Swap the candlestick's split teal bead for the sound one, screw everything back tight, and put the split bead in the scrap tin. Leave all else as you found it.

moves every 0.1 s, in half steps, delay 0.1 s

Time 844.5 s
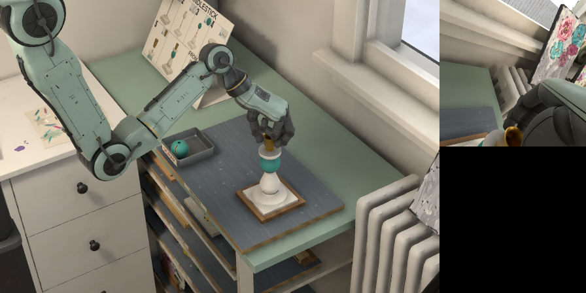C538 R518782615500600499599500484029t519532649i531580650m508579649r486552567e423756571

R500500500503432500500i500501500r500498504
R500502500502432501500m500501500r500499506
R498502499500434500500i500501500r501499506
R498500499503434500500r501499507
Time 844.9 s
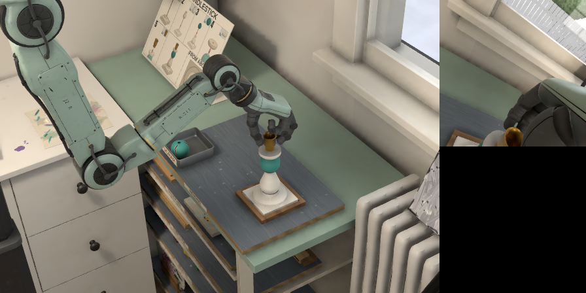C538 R518782615500600499593500535031t519530649i531581650m508581649r486550572e420757565

R500500500502432501500
R501500498502430501500r500498505
R501500498502430501500
R500502500502428501500
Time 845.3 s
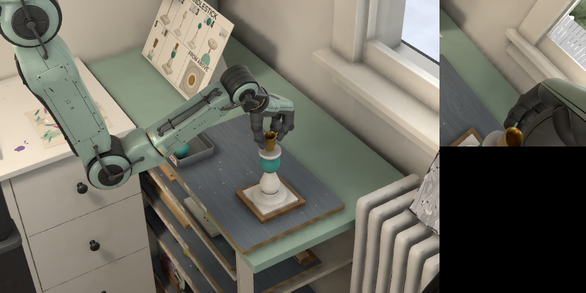C538 R518782615500600500563500577032t519530649i531582650m508581649r487548579e425756564

R500502500499422502500
R500500500499418502500
R500498500500414503500
R500500500500412503500
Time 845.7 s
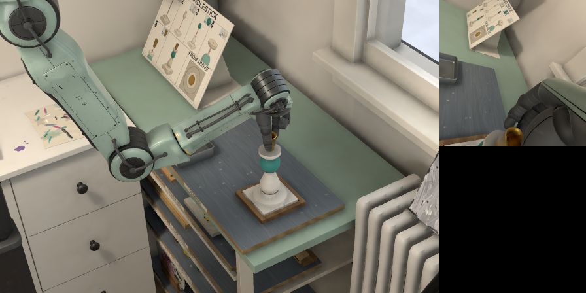C538 R518782615501600500508500600032t519530649i531582650m508581649r487548579e438752565

R500500500500418503500
R500498500500428503500
R500496500499456502500
hold
